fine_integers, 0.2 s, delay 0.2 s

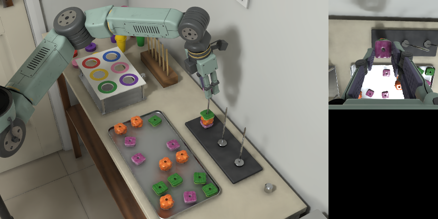R 829 32 189, 24 5 -97, 21 -98 0, 34. Base. Camera 421 -857 1049, 21 68 -70, 95 -30 -1
82893,3184,18916,-30772,-3226,-3771,3378,0,0,0

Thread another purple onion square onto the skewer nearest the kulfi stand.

82867,3257,12124,-30778,-3170,-3776,3140,2,11,1
